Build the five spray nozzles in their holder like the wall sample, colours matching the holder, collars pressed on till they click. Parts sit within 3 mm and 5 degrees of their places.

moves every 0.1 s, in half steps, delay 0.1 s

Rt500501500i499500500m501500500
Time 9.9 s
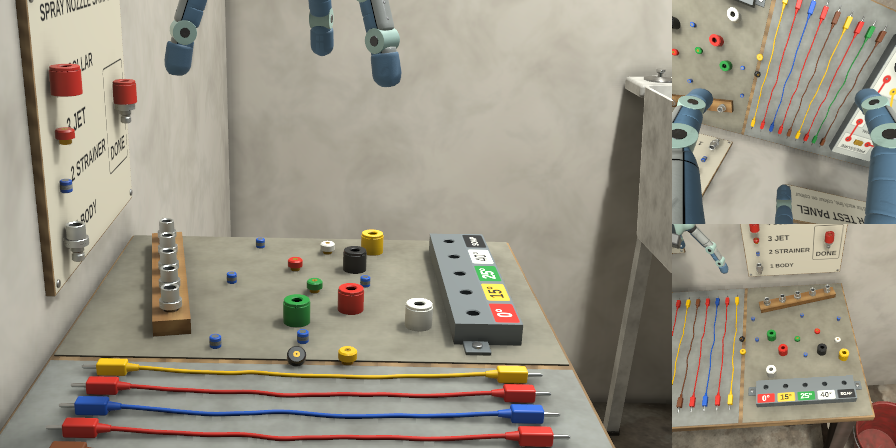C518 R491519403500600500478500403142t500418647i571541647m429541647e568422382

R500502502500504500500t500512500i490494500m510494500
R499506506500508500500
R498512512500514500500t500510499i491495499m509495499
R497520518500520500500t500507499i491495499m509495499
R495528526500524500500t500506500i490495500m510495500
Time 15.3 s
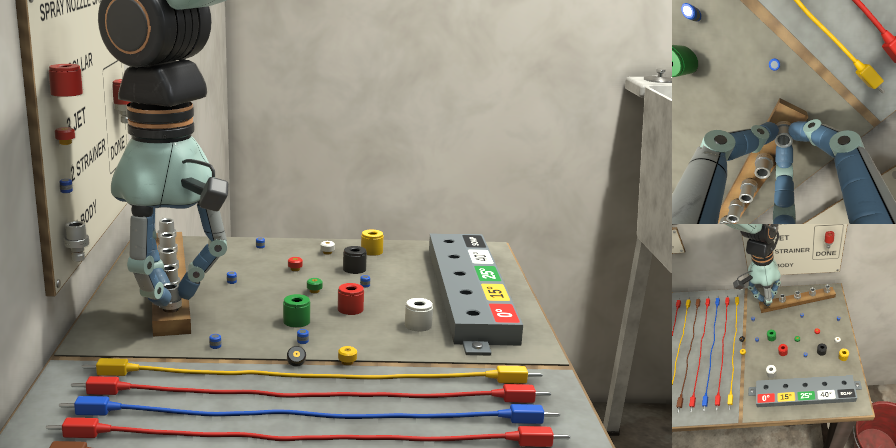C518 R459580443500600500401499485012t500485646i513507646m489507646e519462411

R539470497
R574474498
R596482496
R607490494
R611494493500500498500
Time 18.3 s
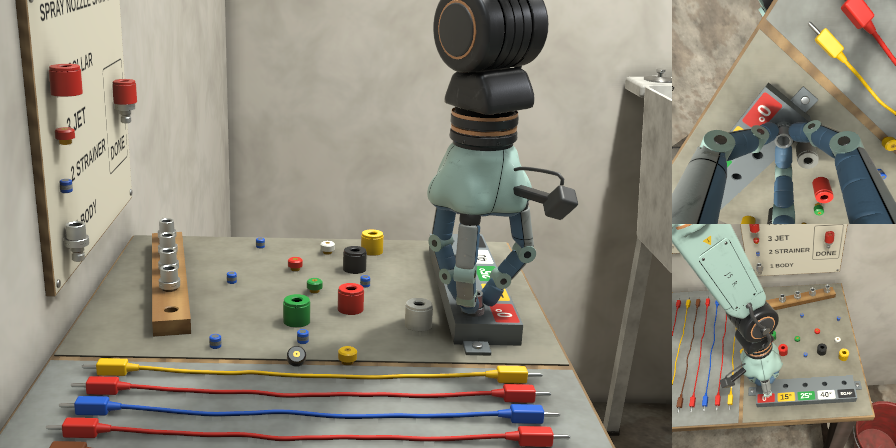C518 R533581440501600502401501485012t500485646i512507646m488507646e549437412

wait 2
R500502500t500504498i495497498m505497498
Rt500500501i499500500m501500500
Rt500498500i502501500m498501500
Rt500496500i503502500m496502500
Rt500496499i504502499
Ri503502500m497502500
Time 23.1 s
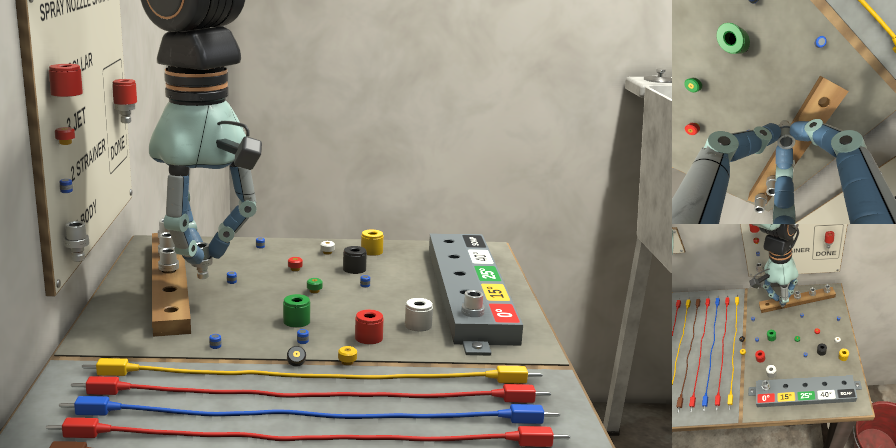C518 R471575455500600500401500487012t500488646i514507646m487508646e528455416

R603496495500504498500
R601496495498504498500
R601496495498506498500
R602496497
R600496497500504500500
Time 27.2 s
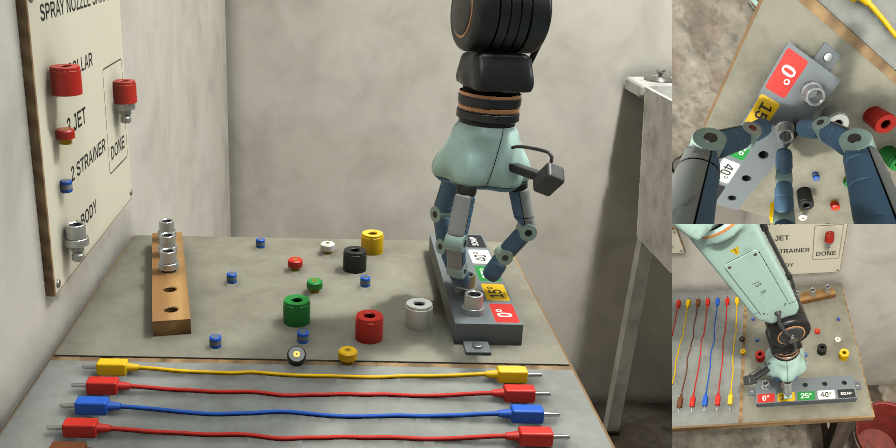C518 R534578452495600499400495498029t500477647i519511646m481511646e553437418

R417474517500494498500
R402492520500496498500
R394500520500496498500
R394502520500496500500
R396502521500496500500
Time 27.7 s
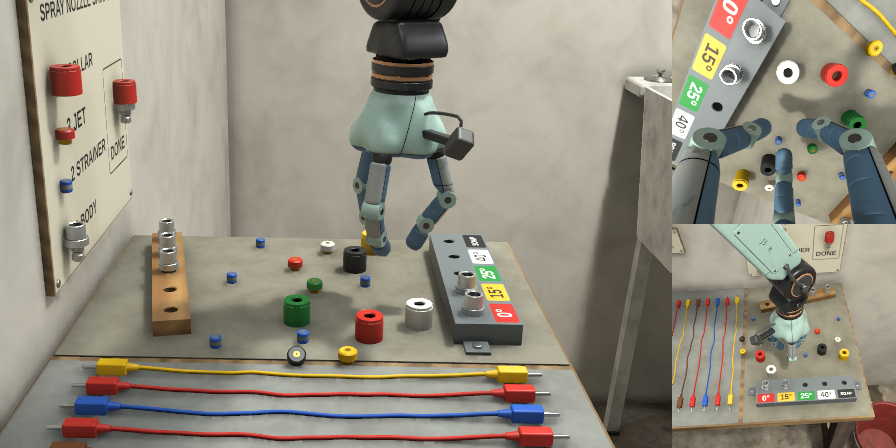C518 R508572457498600499400498493029t500477647i519512646m480511646e543442417

R394502520502494500500
R396502521502494500500
R394504520500496500500
R394504520500496500500
R396502521502496500500
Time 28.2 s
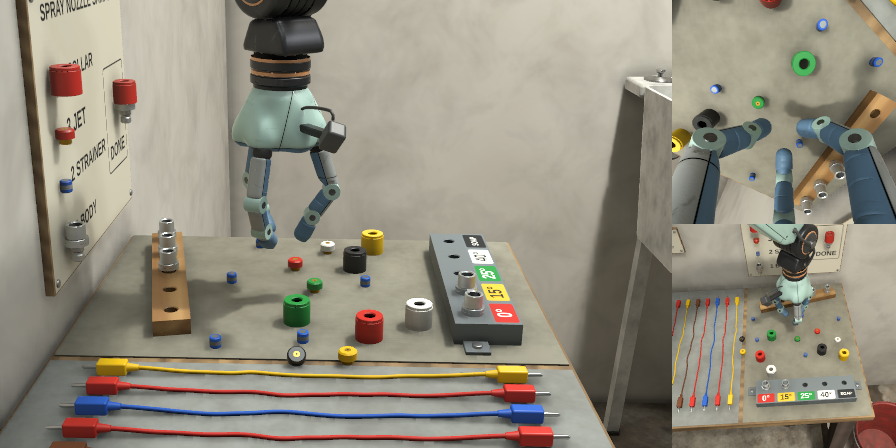C518 R479573463499600499401499489029t500477647i519512646m480511646e529457420

R402502520502496500500
R411504518502494500500
R437508512
R462510507500498500500
R483506503
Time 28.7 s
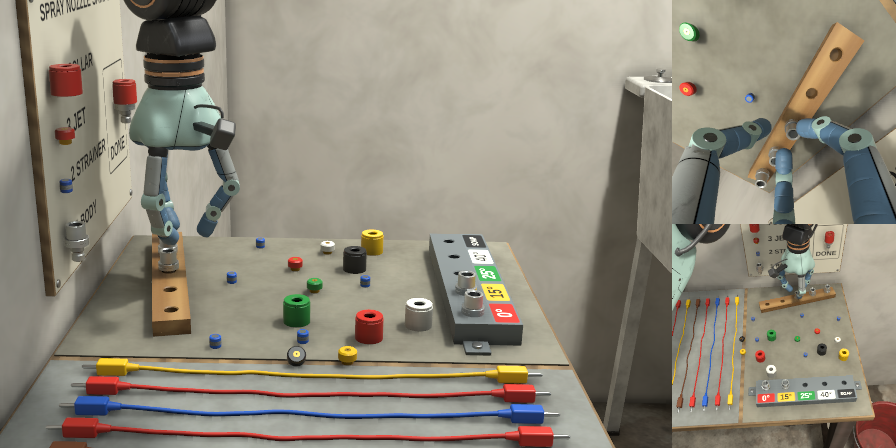C518 R457574467500600500401500485029t500477647i519512646m480511646e519473423

R496502501
hold
hold
hold
R496520501t500505500i496498500m504498500
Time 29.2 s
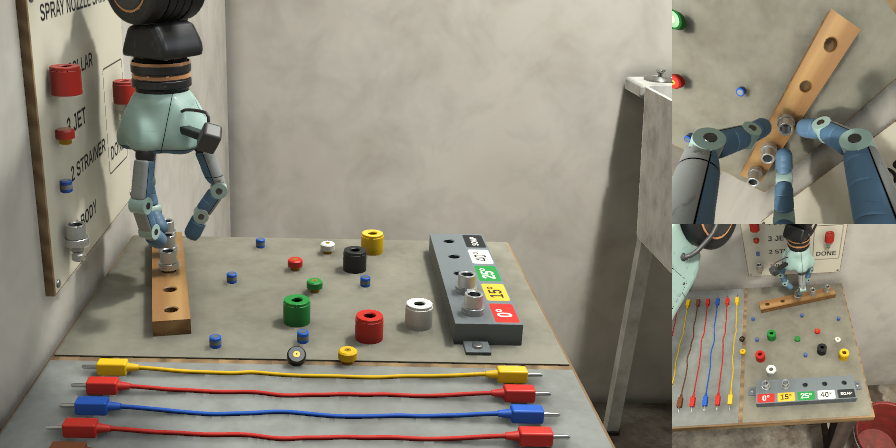C518 R456575467500600500401500485029t500477647i519512646m480511646e519473423

R494536501
R496532501t500505500i496498500m504498500
R498518502t500505500i496497500m504497500
Rt500505500i496497500m504497500
R500502500t500505500i496497500m504497500
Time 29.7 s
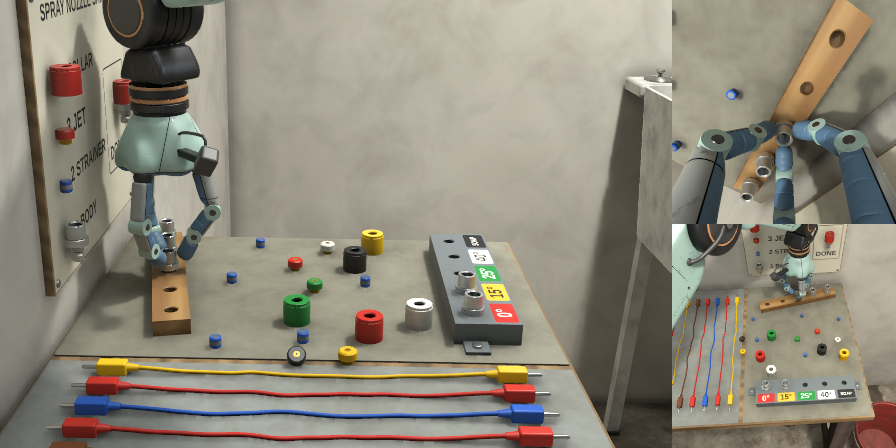C518 R455581468500600500401500485017t500484647i515509647m485508647e518478424

Rt500501500i500499500m502499500
R500498500t500503498i496497498m504498498
R500488500t500507496i491495495m508495495
R506476499t500510495i488494493m511494493
R533470498500502500500t500509496m510494494
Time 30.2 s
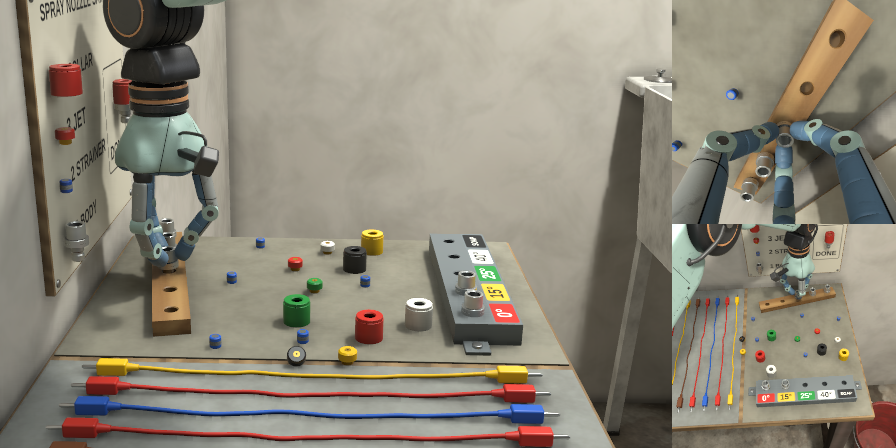C518 R455579467500600500401500485013t500486646i513507646m488507646e518475423

R564472498500504500500
R586480496500504500500t500508496
R601490495500504500500
R607496496500504500500
R603496495500504498500
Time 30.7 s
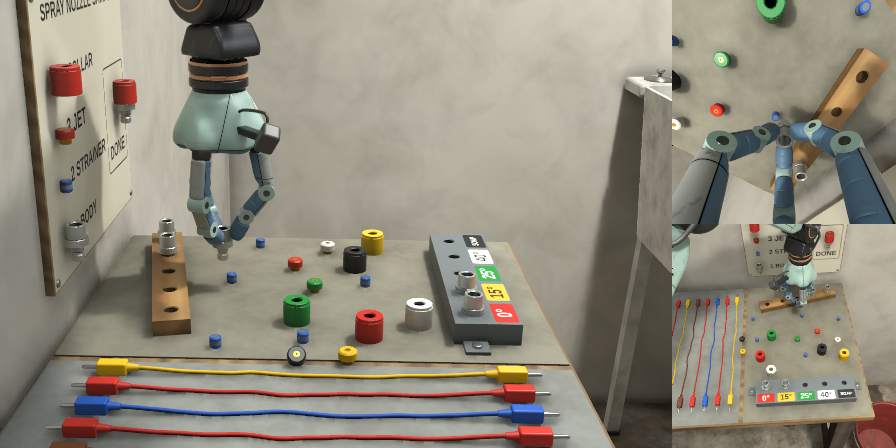C518 R473574467499600500401499488012t500486646i513507646m488507646e527460422

R603496495500504498500
R605496496498504498500
R604496498498506500500
R602496497
R605496496500504498500
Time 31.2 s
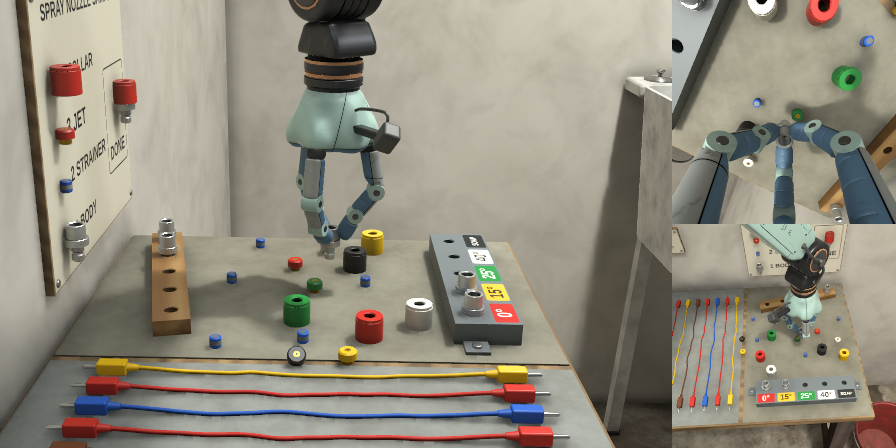C518 R504573466499600500400499493012t500486646i513507646m488507646e543445421

R601496495500506498500
R594498496
R586498498500504498500
R562498498
R537498499498502498500
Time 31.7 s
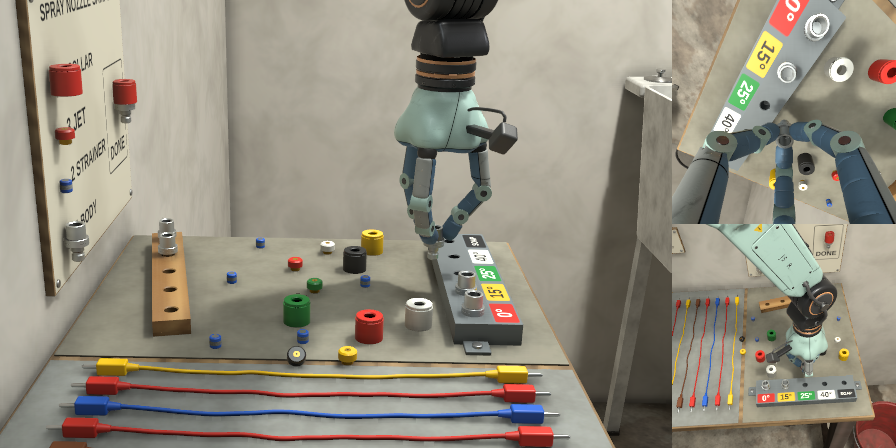C518 R529573465499600500400499496012t500486646i513507646m488507646e552439420

R516498499
hold
R500500500
hold
hold
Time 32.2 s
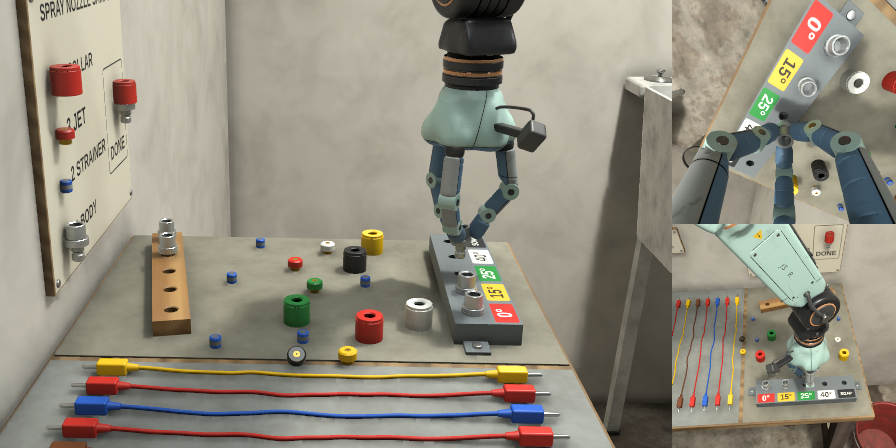C518 R534572465500600500400500497012t500486646i513507646m488507646e554438420

R500510500m508493495
R502518500
R502520500
R500518500
R500516500
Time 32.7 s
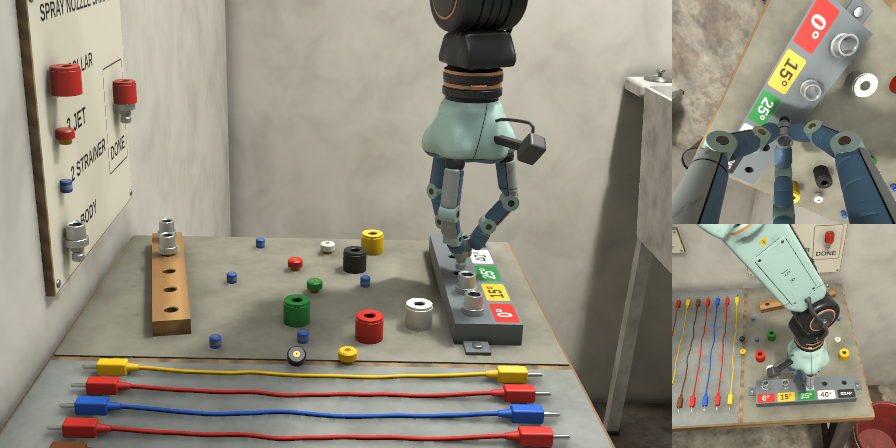C518 R534576465500600500400500497012t500486646i512507646m487507646e553440423

R500516500
R500518500
R500518500
R500510500
hold
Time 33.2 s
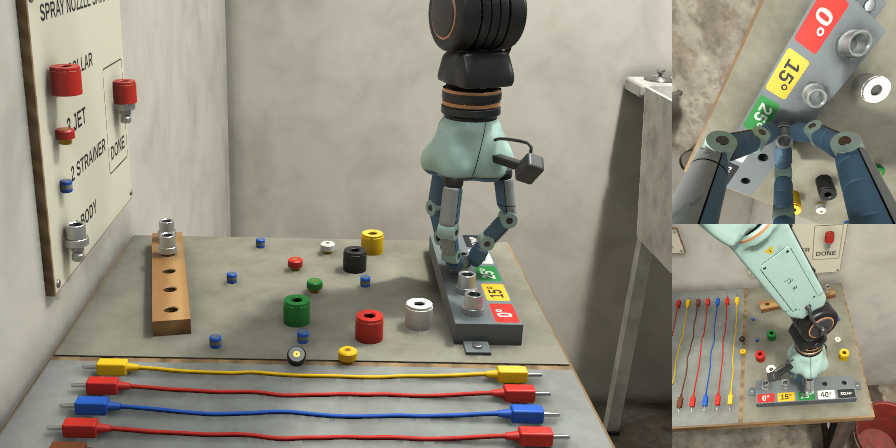C518 R534581465500600500400500497012t500486646i512507646m487507646e551443425

R500500500i490494495m510495495
hold
hold
Rt500504498i495497498m505497498
R500502500t500499500i499500500m500499500
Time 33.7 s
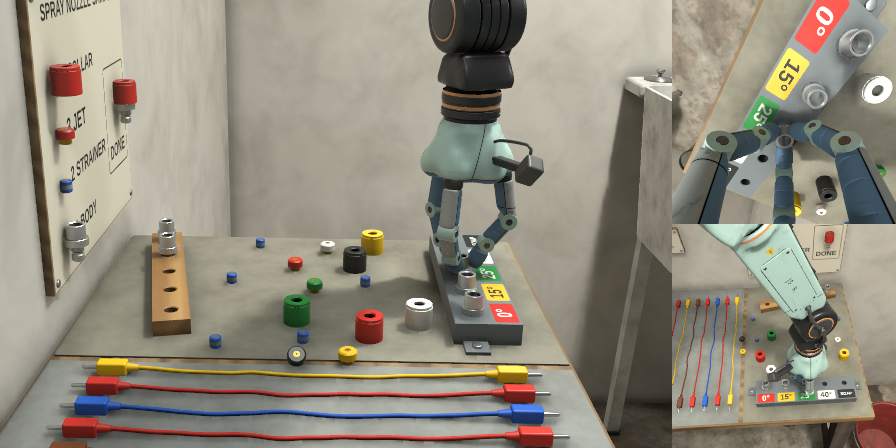C518 R534581465500600500400500497012t500486646i513507646m488507646e551443425

Rt500498500i501501500m498500500
Rt500496500i503502500m496502500
Rt500494500i505503500m495503500
Ri505503500
Ri503502500
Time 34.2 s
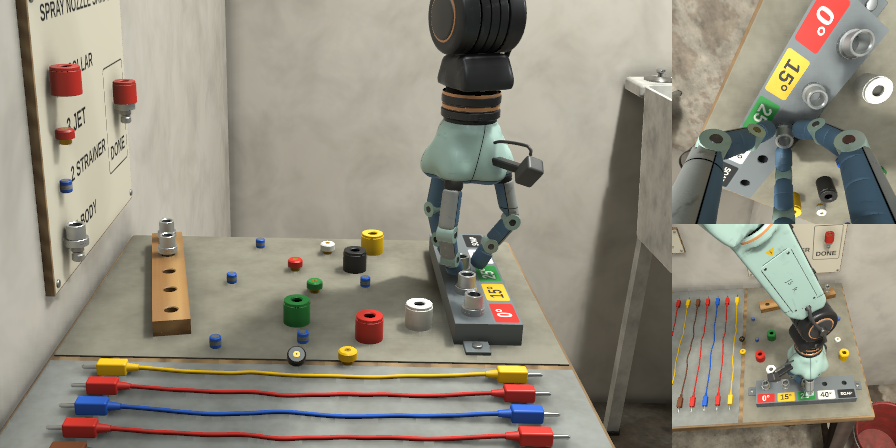C518 R534581465500600500400500497024t500480647i518510647m483510646e551443425

R500498500t500497500i502501500m498502500
R500486500t500498500
R496472501
R473458505502498502500
R445452510502496502500
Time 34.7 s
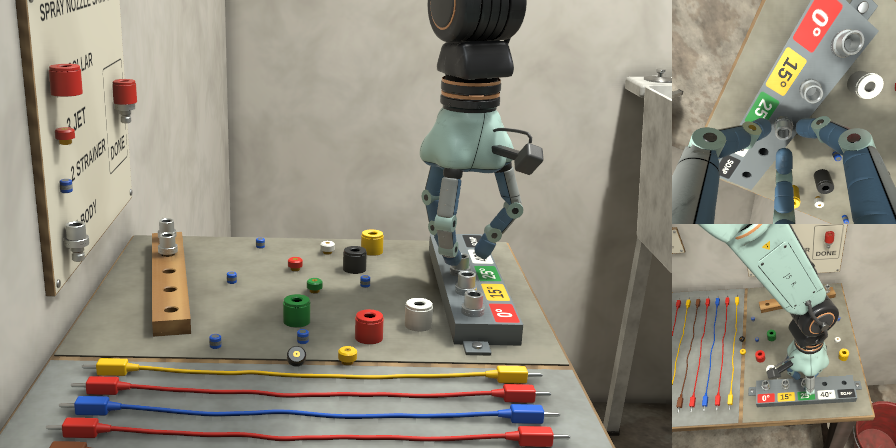C518 R533577465500600500400500497029t500477647i519511647m481511646e552441424

R418470515500494500500
R399492519
R392504522500496500500
R392506522500496502500
R392506520502496502500
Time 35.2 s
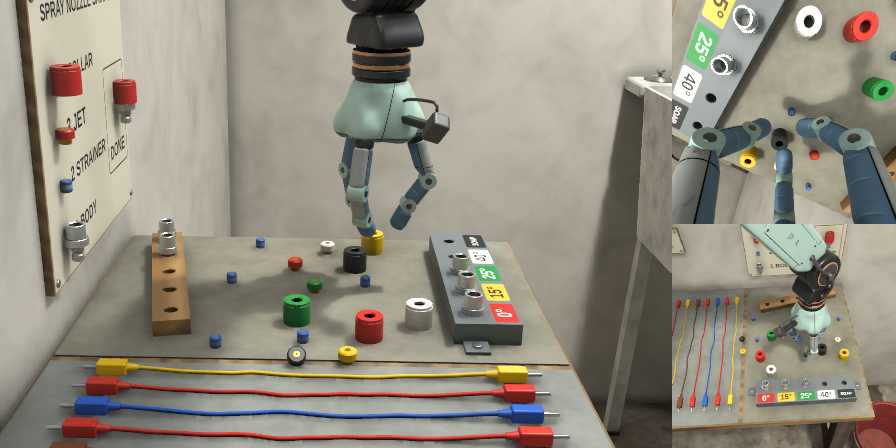C518 R508572470500600500400500493029t500477647i520511647m481511646e545444422

R392506520502496502500
R392506520500496502500
R394508520500496502500
R392508520501496504500
R394506520501496504500
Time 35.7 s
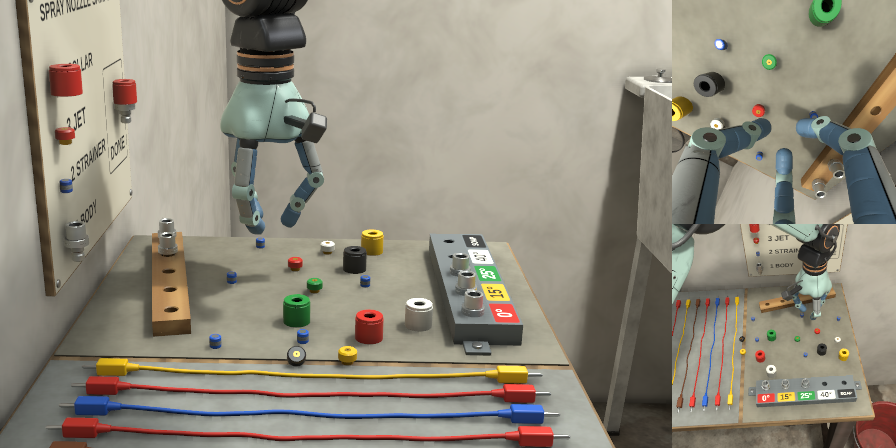C518 R478574475499600500401499489029t500477647i520511647m481511646e531459425

R401506520502496502500
R409506517502496502500
R430504513502496502500
R460502509
R483500505
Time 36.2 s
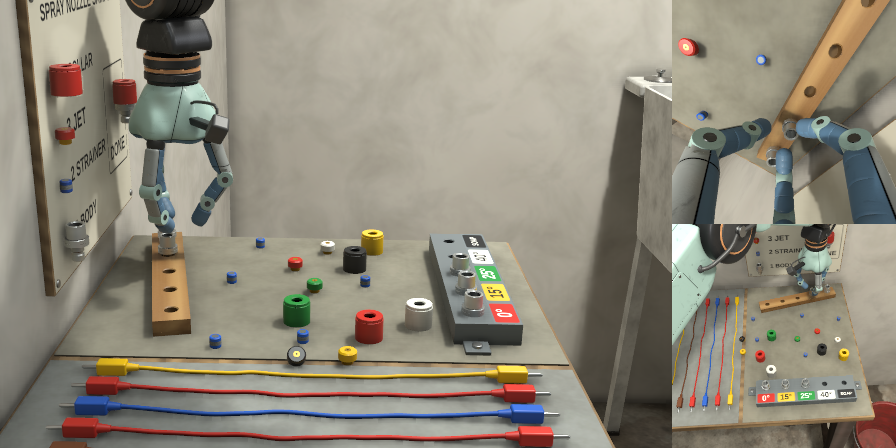C518 R455575479498600501401498485029t500477647i520511647m481512646e520479428

hold
hold
hold
hold
R496520501t500505500i496498500m504498500
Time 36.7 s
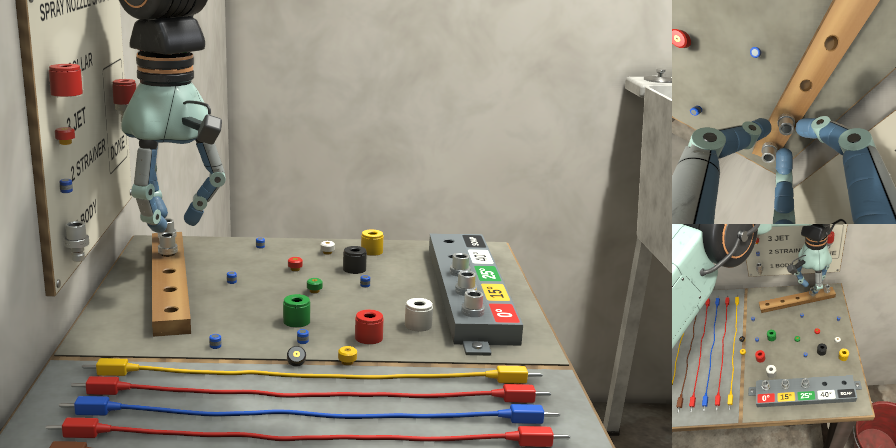C518 R454575480498600501401498485029t500477647i520511647m481512646e519481429

R492536500
R494534501500498500500t500505500i496498500m504498500
R498518500t500505500i496497500m504497500
Rt500505500i496497500m504497500
R500502500t500505500i496497500m504497500
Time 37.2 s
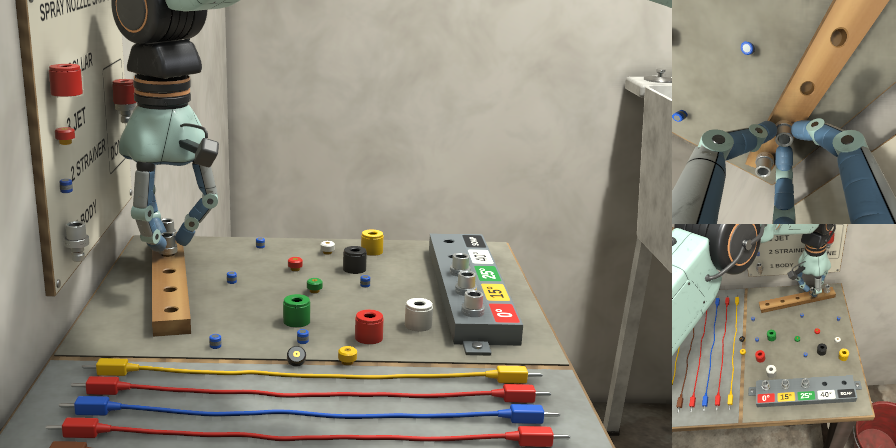C518 R453581480498600501401498484016t500485647i514508647m486508647e518486429

Rt500500499i499500500m502499500
R500498500t500503498i495497497m504498497
R500488500t500507497i491495495m508495495
R506476499t500510496i488493493m511494494
R535470499500502500500t500509496i489494494
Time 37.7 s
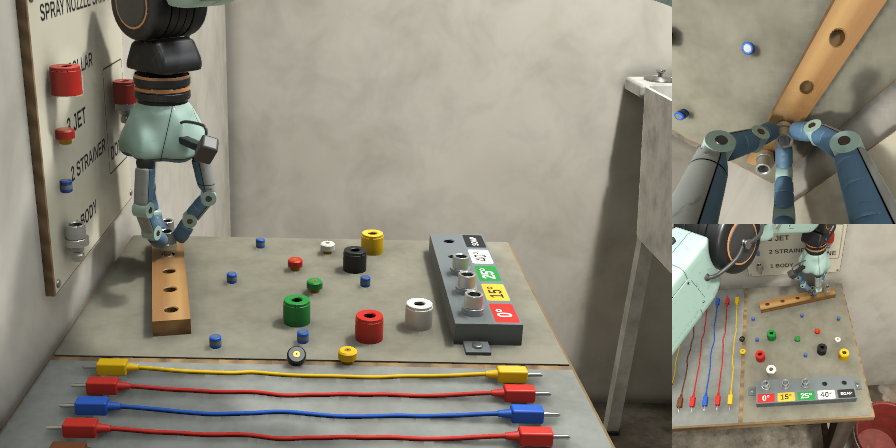C518 R453579480498600501401498484013t500486646i513507646m487508646e518484429

R567470499500504500500
R592480497498506500500
R605490496m509493495
R604496498500504498500
R607496496500506498500
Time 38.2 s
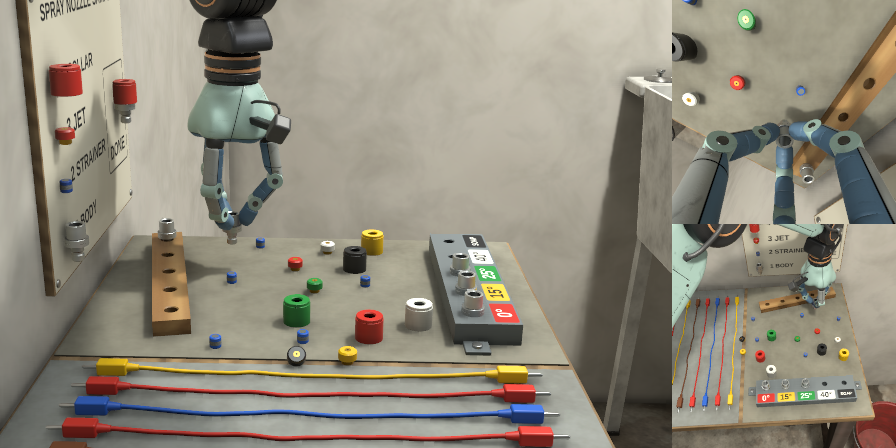C518 R477574479497600501401497489012t500486646i513507646m488507646e530463428

R607496496498504498500
R607496496498504498500
R607496496498504498500
R607496496498504498500
R606496498498504498500
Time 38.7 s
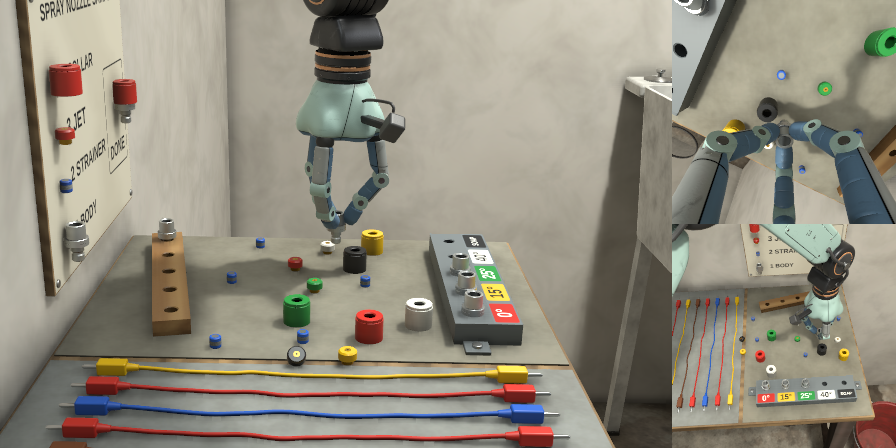C518 R507573478498600500400498493012t500486646i513507646m488507646e543449427

R602496497500506498500
R598496496500506498500
R590496497498504498500
R565498498498502498500
R539500499500502498500
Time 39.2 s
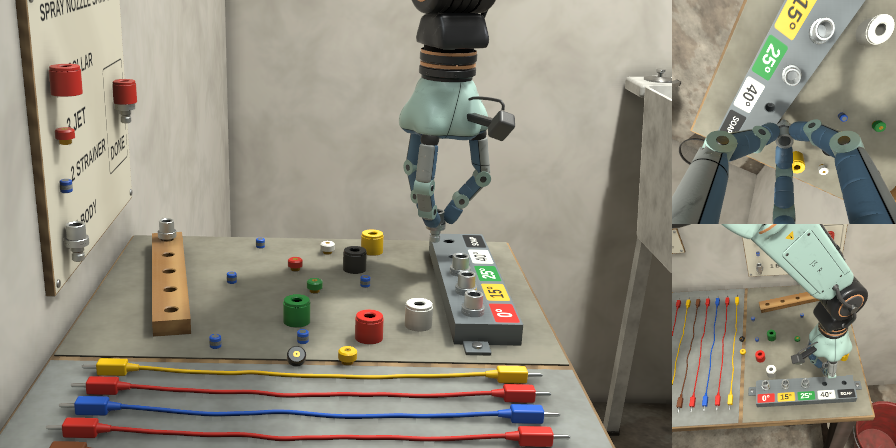C518 R530572478499600500400499497012t500486646i513507646m488507646e552443427

R516500499
R504500499
R500500500498500498500
hold
hold
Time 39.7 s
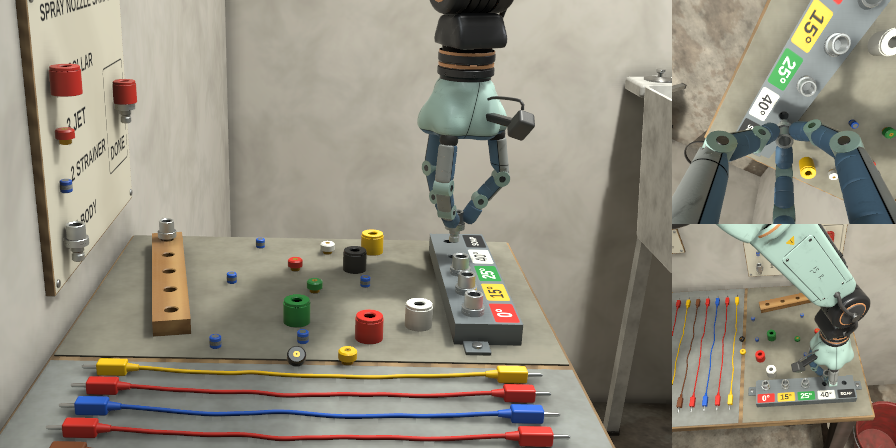C518 R534573478500600500400500497012t500486646i513507646m488507646e554442427

hold
R500508498
R502518498
R502520500
R500516502
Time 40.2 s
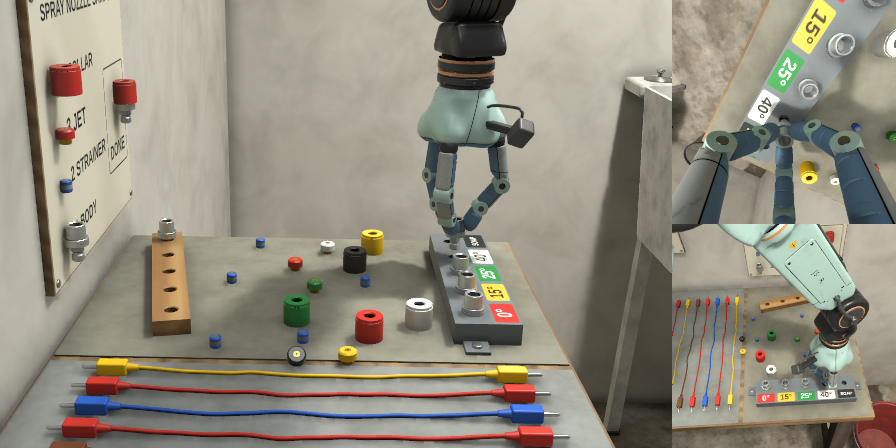C518 R534575477500600500400500498012t500486646i513507646m488507646e554443428

R500516500
R500516500i488495494
R500518500
R500516500
R500510500
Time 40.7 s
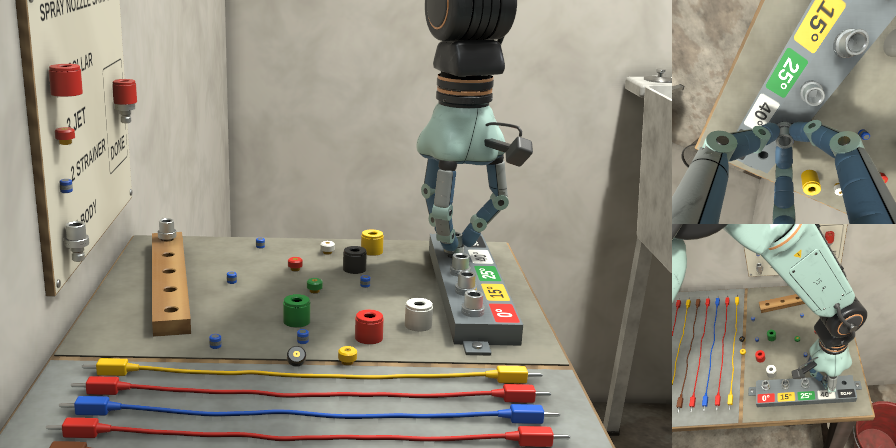C518 R534580477500600500400500497012t500486646i512507646m487507646e552446431

hold
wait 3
R500502500t500504498i494497497m505497497
Rt500501500i499500500m501500500
Rt500498500i502501500m498501500
Rt500496500i503502500m496502500
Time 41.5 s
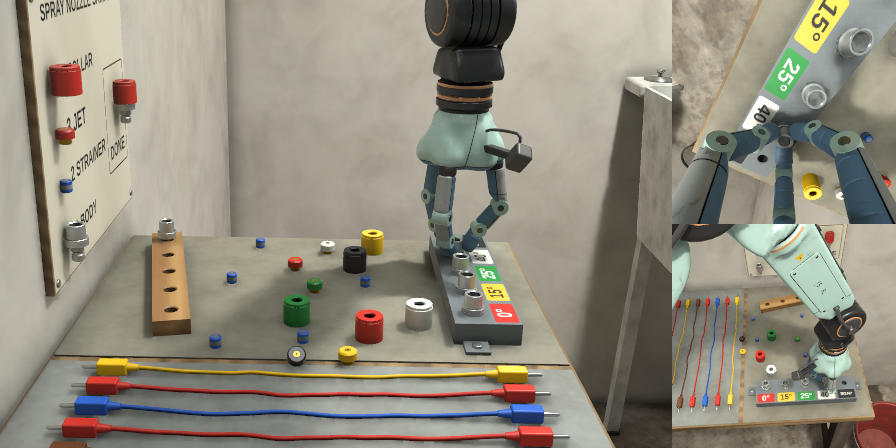C518 R534581477500600500400500497014t500485647i513508647m487508646e552447431

Rt500494500i505503500m495503500
Rt500494500
Rt500497500
R500498500t500497500i502501500m498501500
R500486500502500502500
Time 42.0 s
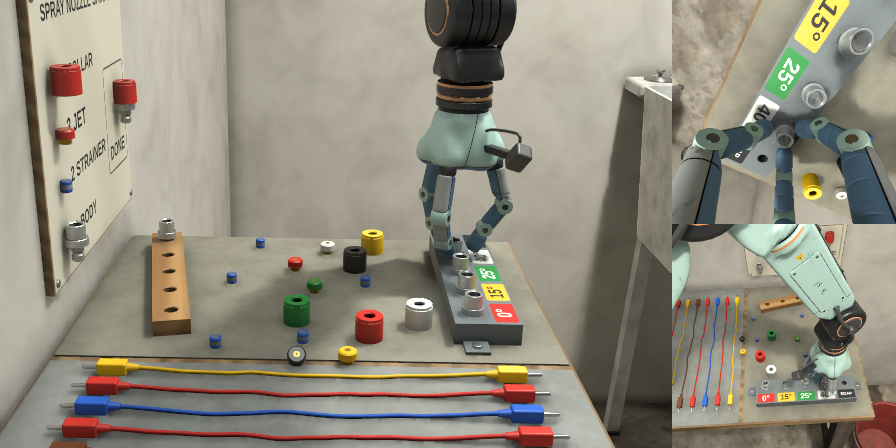C518 R534581477500600500400500497026t500479647i518511647m482511646e552447431

R496470501501502504500
R471458505499502506500
R443454509499500506500
R416472514501500506500
R397494519500502508500
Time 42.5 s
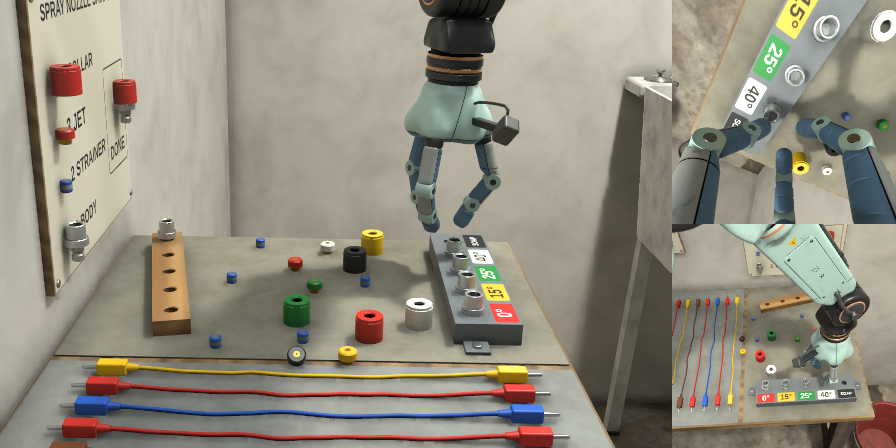C518 R525571479495600500400495498029t500477647i519511647m481511646e551444427

R392506520498502508500
R392506520500502508500
R390506520500502510500
R392506520500500510500
R390508522500500508500
